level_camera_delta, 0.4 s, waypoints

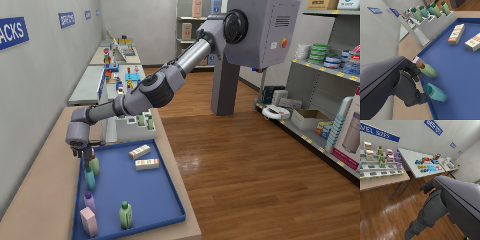R 219 274 1500, 0 100 0, -70 0 72, 96, tips 15 -12 123, 26 105 124, 5 106 125, -16 106 122, -40 102 103. L -380 599 780, -8 100 -2, 30 0 -95, 38, tips 15 -20 124, 23 -74 125, 5 -73 125, -11 -40 66, -27 -38 59. Base. Camera 742, 1 44 90, 100 -3 0

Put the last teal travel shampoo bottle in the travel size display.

R500500500 L501523499500501501490t500495500i500504500m500505500r500500499l500500500 B500500500
